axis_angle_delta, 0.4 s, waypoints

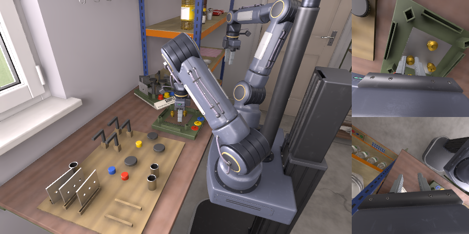R 191 -484 1113, 0 0 -100, -58 82 0, 40. L 356 -125 916, 0 0 -100, 20 -98 0, 22. Base. Camera 112 713 1482, 26 -80 -54, -95 -31 2

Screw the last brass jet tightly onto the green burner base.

right position: 0.0 0.0 0.0
left position: 0.1 0.1 -0.1; rotation: 0.00 0.00 -1.00 52.3; gripper: 1.5
base: 0.0 0.0 0.0
